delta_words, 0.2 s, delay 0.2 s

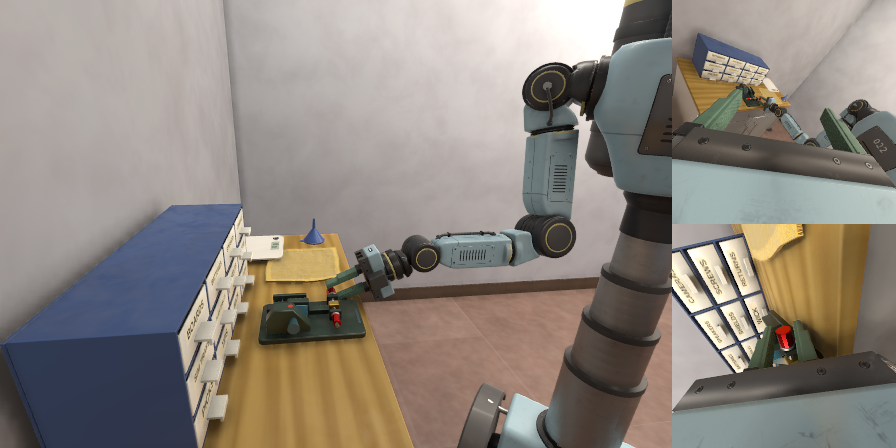R 0 379 634, -92 37 -15, 37 93 4, 27. L 460 -21 194, -76 7 65, 58 -39 72, 110. Camera 1226, 0 33 94, 100 -1 0

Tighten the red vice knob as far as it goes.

R left 1 down 1 near 1 tipaway 2 ccw 1 tipright 12 open 1 L right 0
